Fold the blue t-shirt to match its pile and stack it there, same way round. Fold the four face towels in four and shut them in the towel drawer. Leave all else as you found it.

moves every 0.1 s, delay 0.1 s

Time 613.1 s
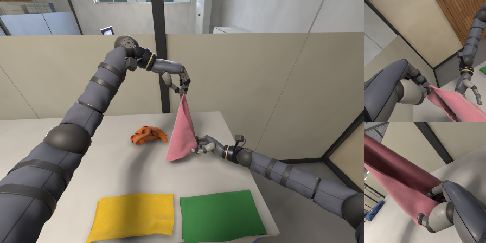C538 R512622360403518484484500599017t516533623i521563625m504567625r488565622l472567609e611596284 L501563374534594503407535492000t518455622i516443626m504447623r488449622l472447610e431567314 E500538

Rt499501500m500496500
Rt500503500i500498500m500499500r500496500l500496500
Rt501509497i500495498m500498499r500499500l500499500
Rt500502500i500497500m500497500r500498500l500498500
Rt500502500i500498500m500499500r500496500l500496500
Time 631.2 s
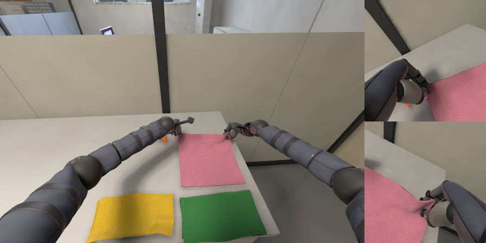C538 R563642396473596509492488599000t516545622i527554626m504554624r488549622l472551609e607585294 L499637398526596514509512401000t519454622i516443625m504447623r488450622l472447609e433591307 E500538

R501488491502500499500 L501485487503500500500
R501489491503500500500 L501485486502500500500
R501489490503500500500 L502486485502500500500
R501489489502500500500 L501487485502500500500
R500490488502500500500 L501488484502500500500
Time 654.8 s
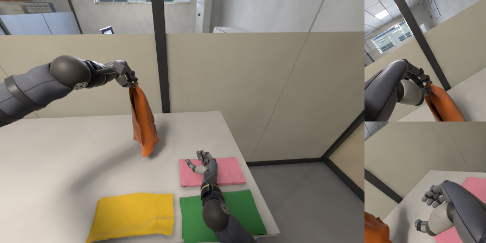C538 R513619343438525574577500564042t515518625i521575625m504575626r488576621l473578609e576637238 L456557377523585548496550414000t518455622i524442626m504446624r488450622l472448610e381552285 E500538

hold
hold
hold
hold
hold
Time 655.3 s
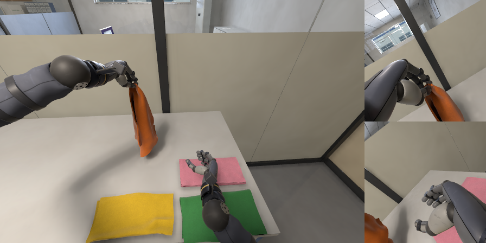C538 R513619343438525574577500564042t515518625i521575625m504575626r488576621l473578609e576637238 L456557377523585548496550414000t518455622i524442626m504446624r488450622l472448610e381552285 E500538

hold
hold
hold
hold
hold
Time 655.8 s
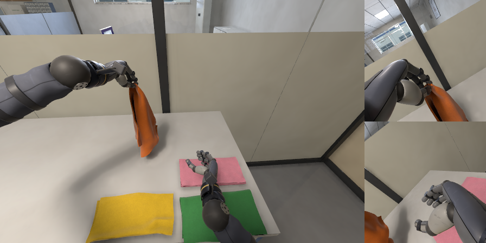C538 R513619343438525574577500564042t515518625i521575625m504575626r488576621l473578609e576637238 L456557377523585548496550414000t518455622i524442626m504446624r488450622l472448610e381552285 E500538

hold
hold
hold
hold
hold
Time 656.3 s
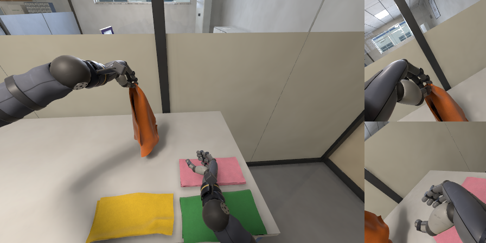C538 R513619343438525574577500564042t515518625i521575625m504575626r488576621l473578609e576637238 L456557377523585548496550414000t518455622i524442626m504446624r488450622l472448610e381552285 E500538

hold
hold
hold
hold
hold
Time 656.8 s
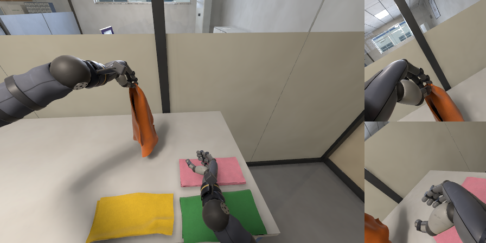C538 R513619343438525574577500564042t515518625i521575625m504575626r488576621l473578609e576637238 L456557377523585548496550414000t518455622i524442626m504446624r488450622l472448610e381552285 E500538

hold
hold
hold
R501500500 L501499500500501500500
R501500501 L501498500499503500500
R501500501500499500500 L500497500499505501500
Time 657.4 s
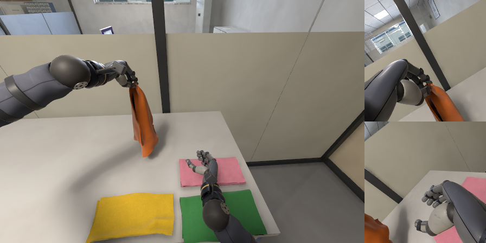C538 R514619343438525574577500564042t515518625i521575625m504575626r488576621l473578609e576637238 L456557377524585547495550414000t518455622i524442626m504446624r488450622l472448610e381552285 E500538

R502500502500498500500 L500497500499507501500
R503500502500497500500 L500496500499509502500m501506497
R503501502500497500500e511495504 L500495500498510502500
R502500503500497500500 L501495500498511502500
R502501503500497500500 L501495501499511502500
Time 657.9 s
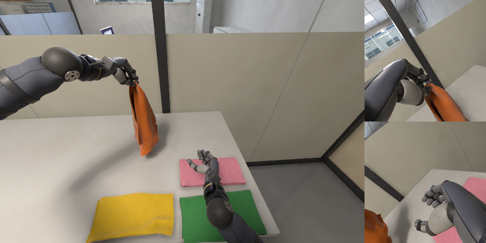C538 R515620344435525572574500567042t515518625i521575625m504575626r488576621l473578609e580637240 L456556377528587541480547414000t518455622i524442626m504446624r488450622l472448610e381551284 E500538

R503501502500497500500 L501496501499511502500
R503501502500497500500 L502496500499511502500
R502500503500497500500 L502496500499511502500
R502500503500497500500 L502496500499511502500
R502500503500496500500 L502497500499511502500
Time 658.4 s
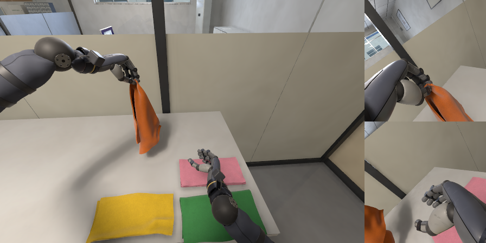C538 R515620346431525568570500571042t515518625i521575625m504575626r488576621l473578609e584635242 L457553377532589533460544420000t518455622i524442626m504447624r488450622l472448610e382550285 E500538

R502501503500496500500 L501498500499511503500
R502501503500497500500 L501498501500511503500
R502501503500497500500 L502499501500511502500
R502501503500497500500 L502499500500511502500
R502501503500497500500 L502500500500511502500
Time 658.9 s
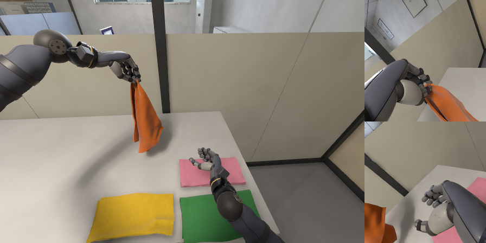C538 R516621347426524563565500576042t515518625i521575625m504575626r488576621l473578609e589633244 L458553377534591525442541430000t519455622i524442626m504447624r488450622l472448610e384551289 E500538

R502501503500497500500 L503500500500511502500
R502500503500497500500 L502500500500511503500
R502501503500497500500 L503499500501511503500e509497509
R502501503500497500500 L503500500501511502500
R502500502500497500500 L503500500501511502500
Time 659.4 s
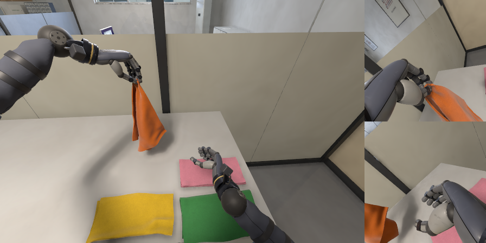C538 R517621349423524559561500579042t515518625i521575625m504575626r488576621l473578609e593631246 L460553376535592518427539444000t519455622i524442626m504447624r488450622l472448610e389551293 E500538

R502500503500497500500 L502500500500511502500
R502501503500497500500 L503499500501511502500
R502501503500497500500 L503500500501511502500
R502501503500496500500 L503500500501511502500
R502501504500496500500 L503500500501511502500
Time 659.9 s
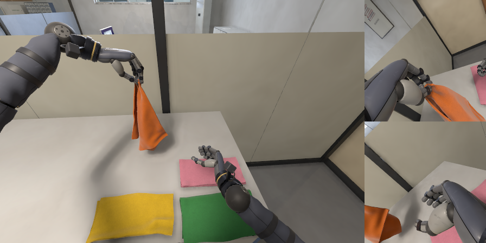C538 R518622351420524554556500583042t515518625i521575625m504575626r488576621l473578609e597628248 L461553376534593512415536462000t519455622i524442626m504447623r488450622l472448610e395551298 E500538

R501501504500496500500 L503500500501511502500
R501501504500496500500 L503500500501511501500
R501500505500496500500 L503500500501511501500
R501501505500496500500 L503501500501511501500
R500501506500495500500 L504502500500511501500
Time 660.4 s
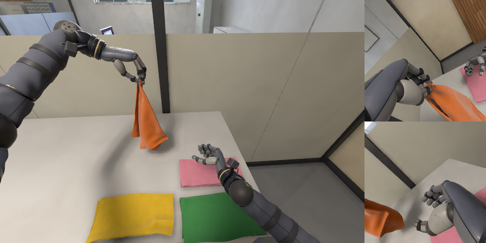C538 R518622353416524548549500587042t515518625i521575625m504575626r488576621l473578609e602625252 L463553376534594507408535481000t519455622i524442626m504447623r488450622l472448610e402550303 E500538

R500501507500494500500 L504504500500511501500
R499502508500493501500 L504509500500510500500
R499502509501493501500 L503514500500509500500
R499501508501494500500 L502515500500508500500t500477488
R499500506500495500500 L502512500500506500500
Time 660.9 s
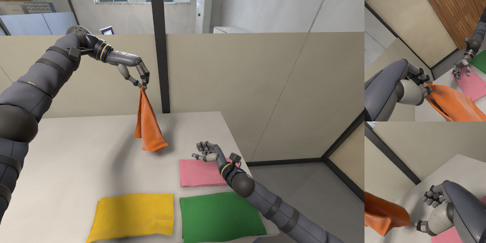C538 R518623357410523538539500592042t515518625i521575625m504575626r488576621l473578609e606620258 L465558376535594501406535499000t519454622i524442626m504448623r488450622l472448610e410550308 E500538

R499500504500496501500 L502509500500504500500
R500500503500497501500 L501506500500503500500
L500503500
hold
hold
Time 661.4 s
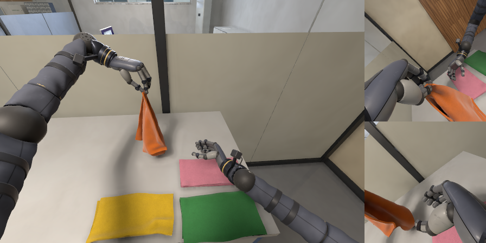C538 R517623358408522532533501594042t515518625i521575625m504575626r488576621l473578609e608616262 L465562376535594499406535505000t519454622i524442626m504448623r488450622l472448610e414552309 E500538

hold
R500500500
hold
hold
hold
